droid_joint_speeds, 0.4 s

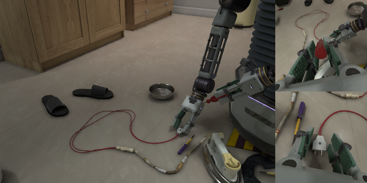R joints 18 16 -80 25 71 23 -6, 464 -250 33, 70 20 -69, 28 -96 0, 47. L joints 19 30 -71 91 26 -22 4, 437 -64 289, 38 -66 -64, -86 -50 0, 23. Torso joints 17. Camera 1084 489 756, -41 -77 -49, -88 48 -2

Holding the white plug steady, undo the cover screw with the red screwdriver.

[-0.06, -0.01, 0.23, 0.00, -0.25, -0.04, 0.04, 0.59, 0.00, 0.00, 0.00, 0.00, 0.00, 0.00, 0.00, 1.00, 0.001]
